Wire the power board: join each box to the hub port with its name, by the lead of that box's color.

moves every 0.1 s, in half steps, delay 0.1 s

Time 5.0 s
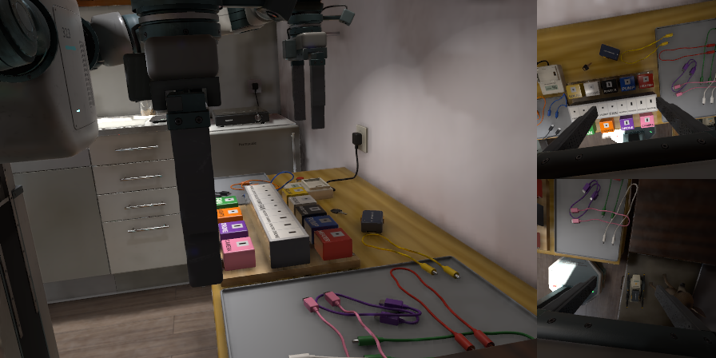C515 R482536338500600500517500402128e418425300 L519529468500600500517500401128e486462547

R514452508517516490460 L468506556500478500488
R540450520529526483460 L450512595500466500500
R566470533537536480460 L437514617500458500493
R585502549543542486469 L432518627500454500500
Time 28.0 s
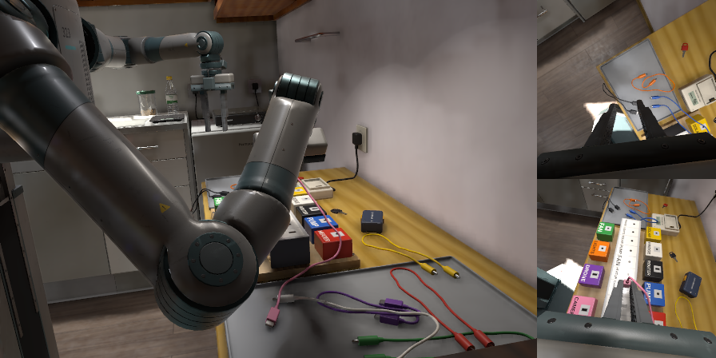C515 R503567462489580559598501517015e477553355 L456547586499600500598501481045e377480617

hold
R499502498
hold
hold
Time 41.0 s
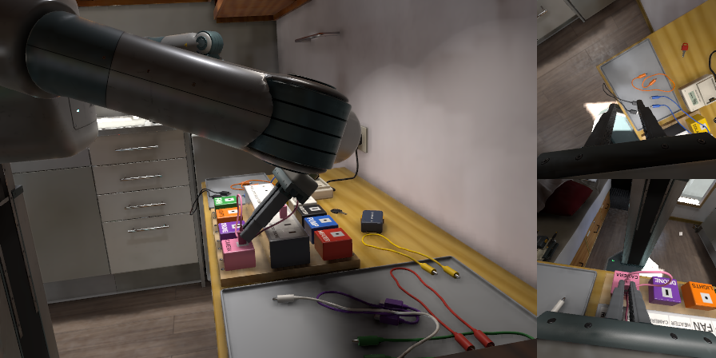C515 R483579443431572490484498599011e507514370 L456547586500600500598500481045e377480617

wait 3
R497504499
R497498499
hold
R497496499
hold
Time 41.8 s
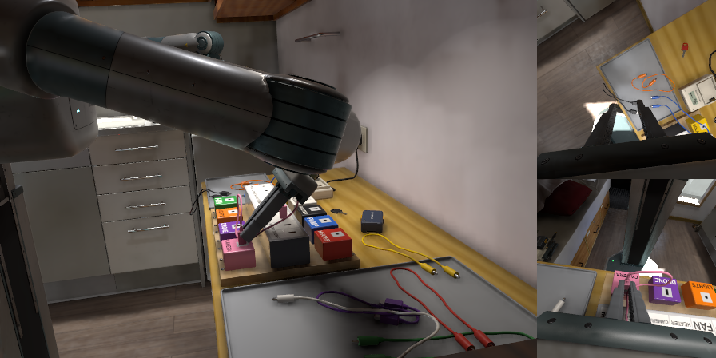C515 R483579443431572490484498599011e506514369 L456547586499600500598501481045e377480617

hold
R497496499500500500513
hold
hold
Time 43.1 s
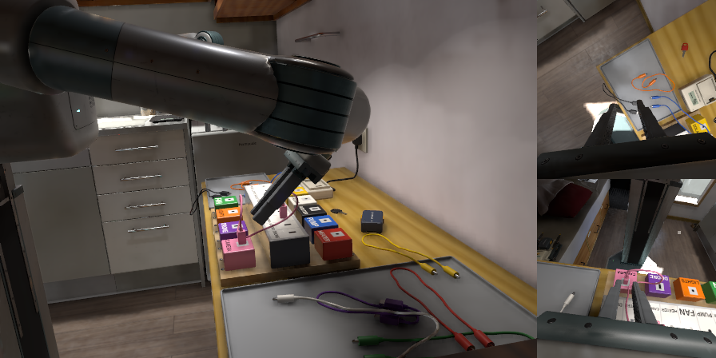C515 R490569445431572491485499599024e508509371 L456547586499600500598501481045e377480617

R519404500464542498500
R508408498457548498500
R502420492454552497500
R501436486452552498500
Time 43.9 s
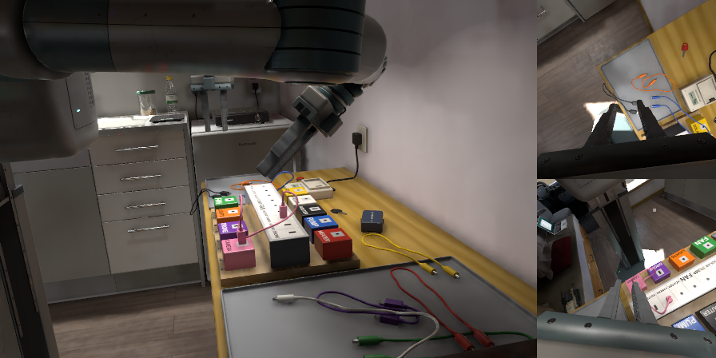C515 R495547441430571494536543583024e511490367 L456547586499600500598501481045e377480617

R506508452451552499500
R505510450451552499500
R507510449451552499500
R507510449451552499500
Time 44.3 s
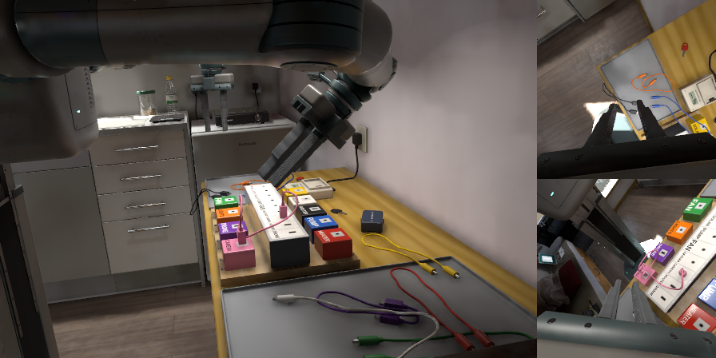C515 R496549434429570496557561555024e510486361 L456547586500600500598500481045e377481617

R507510449452552501500
R507510449452552501500
R508510451452552501500e491480473
R508510451449552500500e491476473
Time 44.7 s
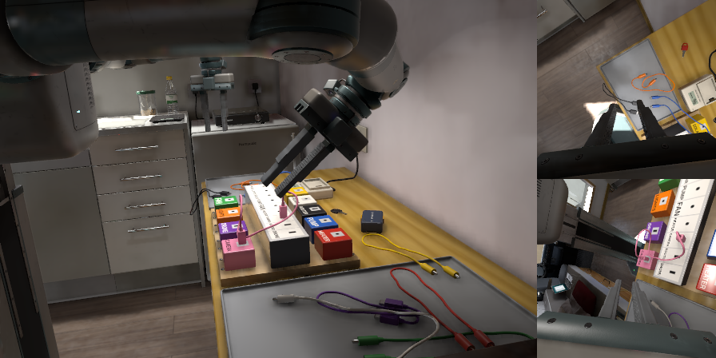C515 R498551426428569498568572518024e508483355 L456547586500600500598500481045e377481617

R508510451450552502500e492480475
R507512449450552502500e490482476 Le504498500
R507512449450550502500
R505514450448550503503
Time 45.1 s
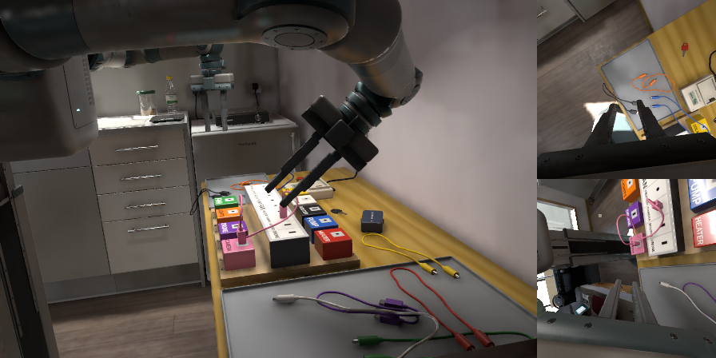C515 R499552418427568500566572477024e506480350 L456547586499600500598501481045e377480617

R506518455448550503500
R505526462448550503500
R505538469448550503500
R503550475449550505507e502508503
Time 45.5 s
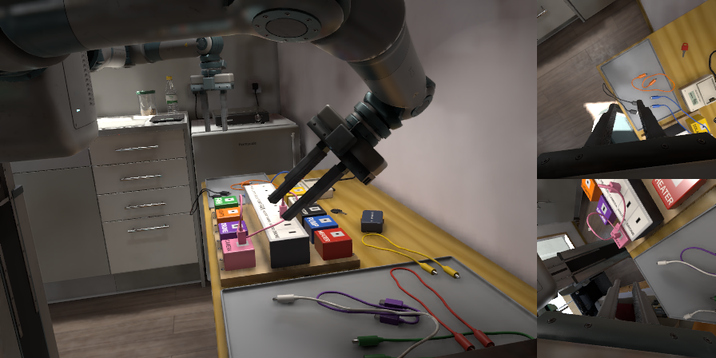C515 R500556412426567502553560441027e504478347 L456547586499600500598501481045e377480617

R500562481449550505500e505512513 Le504500500
R499572487449550505505e508528516
R499580494448550503500e508544516 Le505506501
R498584497448550503505e505564513
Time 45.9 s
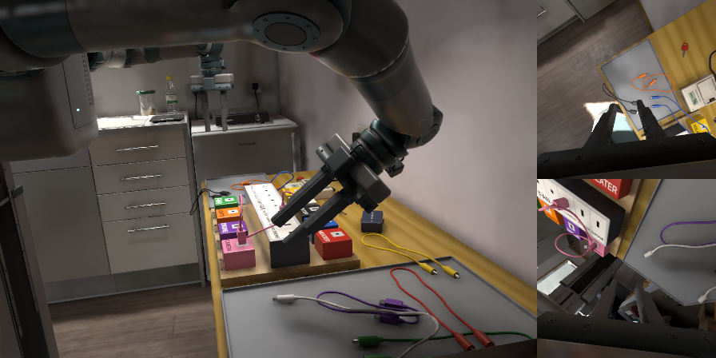C515 R501566409424565504531540414039e505480348 L456547586499600500598501481045e377480617

R499586498448548506500 Le504498500
R498586497449548505500e508558525
R499574498456542505500e502554520
R497562499464534503500e496554509
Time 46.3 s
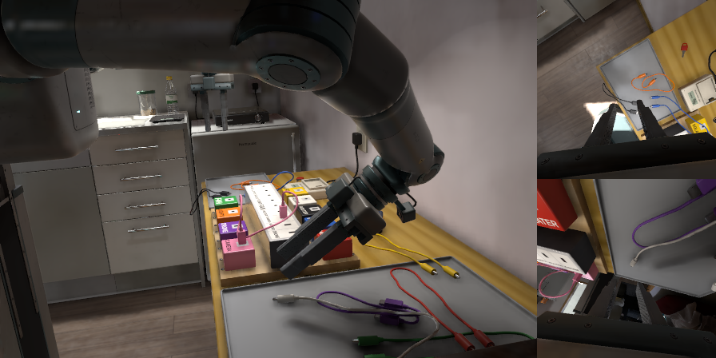C515 R501580409424564505504514401044e506489350 L456547586500600500598500481045e377481617

R497538499478522502500
R497520499488512500503
hold
hold
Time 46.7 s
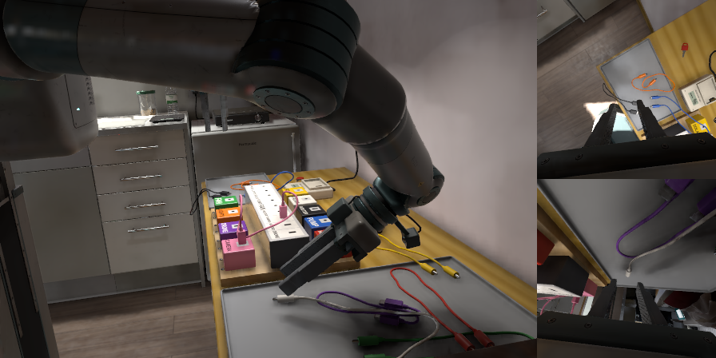C515 R501586409424564507492501400047e505495351 L456547586499600500598501481045e377480617

hold
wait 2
R498514497500498500475
R498530497499498503500
R496540498
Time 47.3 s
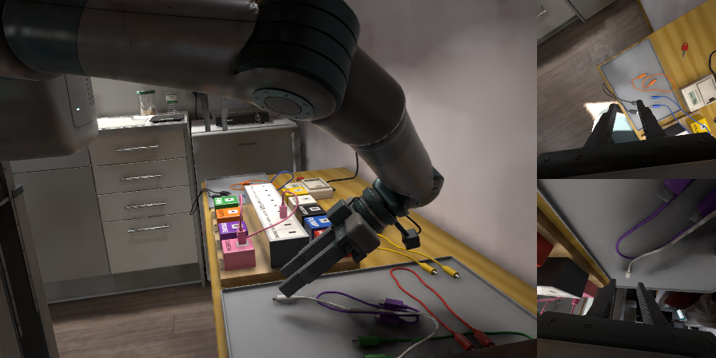C515 R501587409424564506492500400032e505496351 L456547586499600500598501481045e377480617

R499536498
R499524498
R499512498
hold
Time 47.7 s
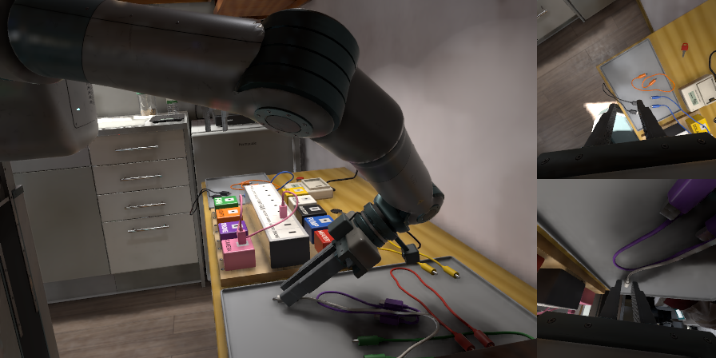C515 R501593409423563506492500400022e505500354 L456547586499600500598501481045e377480617

hold
R497500499502500499478
hold
hold
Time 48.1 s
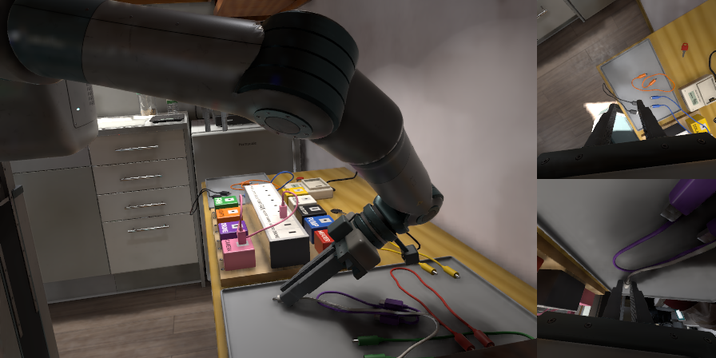C515 R501593409423563506492500400012e505501354 L456547586500600500598501481045e377480617

hold
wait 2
R498468497503498498500
R498436497507498496500
R501396497513494490500e494430455
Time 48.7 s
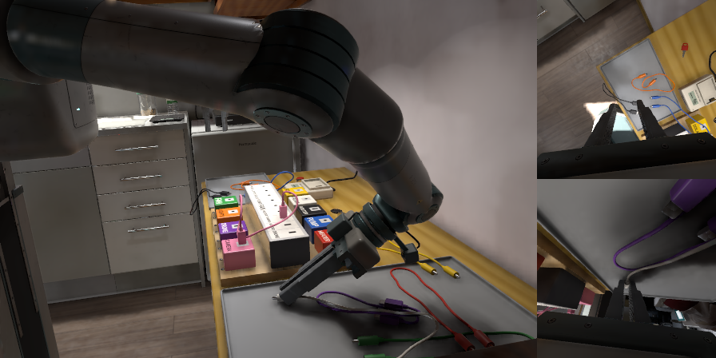C515 R500592409423564506493501400011e505500353 L456547586499600500598501481045e377480617

R501372497520492486500e487418443
R500358500526488485500e479408438
R499354505529486483500
R501358521534482479500
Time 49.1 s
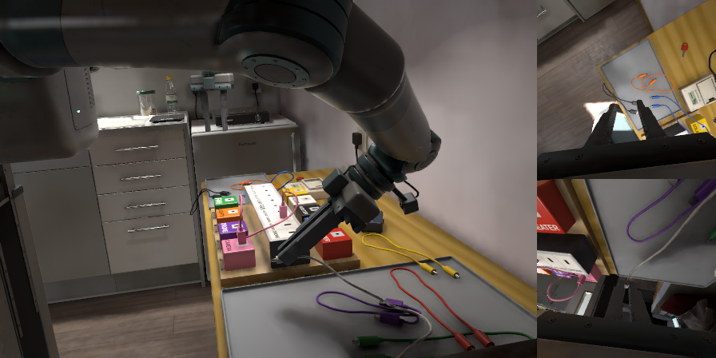C515 R501572409428569510498512401011e503488344 L456547586500600500598500481045e377481617

R507368543540478474500
R513390576545474466500
R519418605547470462500e506464515
R523450628548468460500e521480539
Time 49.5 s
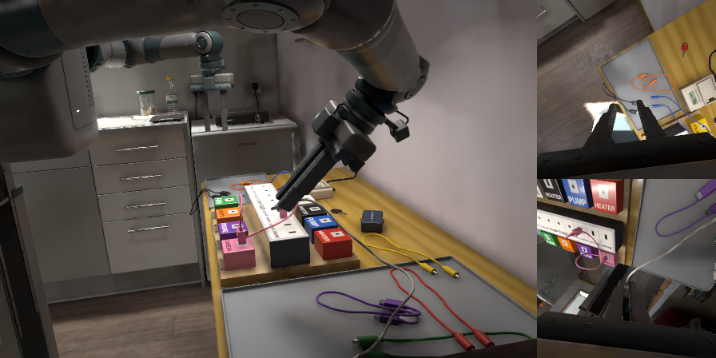C515 R502552417438577517514533407011e499477336 L456547586499600500598501481045e377480617

R527476642547466458500e529496553
R528490649544468457500e534506564
R528498651543468455500e534512568
R527500654542466454500e535510577
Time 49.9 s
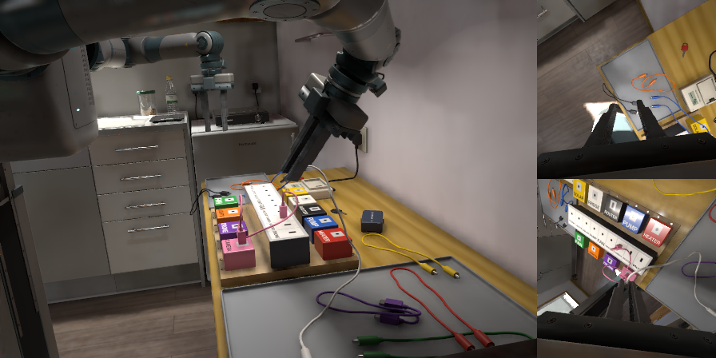C515 R507547439452584527540548422011e503474344 L456547586499600500598501481045e377480617

R527500654540466453500
R529500653538466451500
R529500653536466451500
R529500653535466449500e528514593
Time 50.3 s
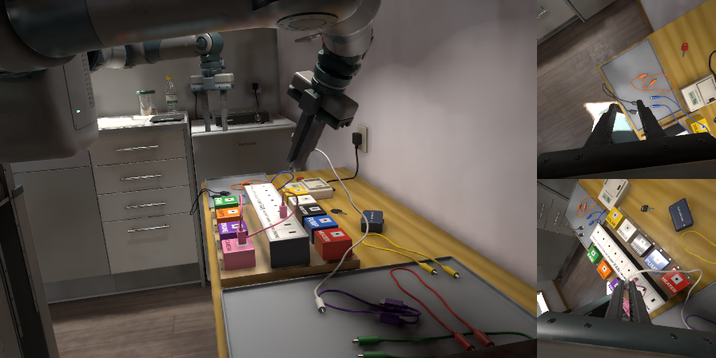C515 R511548464468587538566549443011e508476356 L456547586500600500598501481045e377481617

R529500653533466446500e524508595
R529502653530466445500e522508599
R528510649527466444500e518514601
R525536632524466443500e514526594
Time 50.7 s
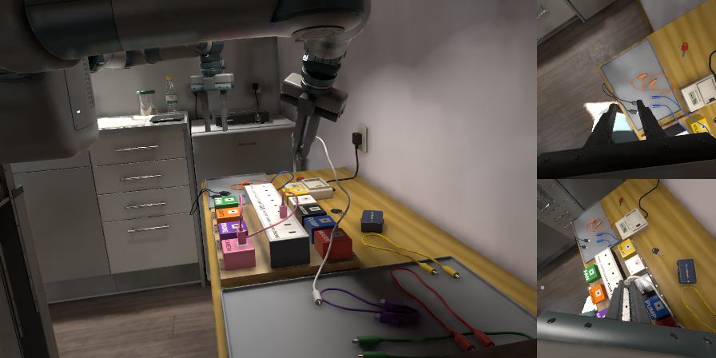C515 R516548489484586548587535466011e512477371 L456547586499600500598501481045e377481617

R520570607523468444500e507546575
R513606569520472451500e503570547
R507622535516478460500e498582524
R502622511510486471500e495580508
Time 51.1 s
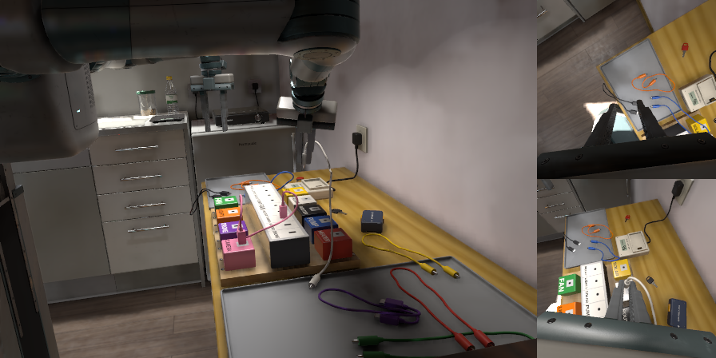C515 R519559506499582557598511485011e514483384 L456547586500600500598500481045e377481617

R499604498508492481500
R498570497503496489500
hold
hold
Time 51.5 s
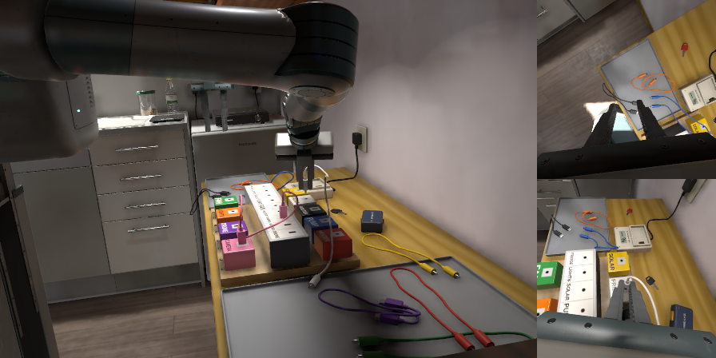C515 R519575507505580560600501491011e513494385 L456547586499600500598501481045e377480617

hold
hold
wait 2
R499506498503500501500
R499512498504500500500
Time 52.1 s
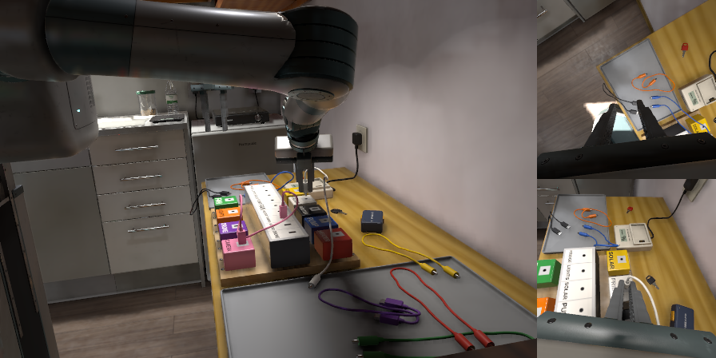C515 R519576507505580560600500491011e513495386 L456547586499600500598501481045e377480617

R499516498
R498516497
R499514498
R496514498
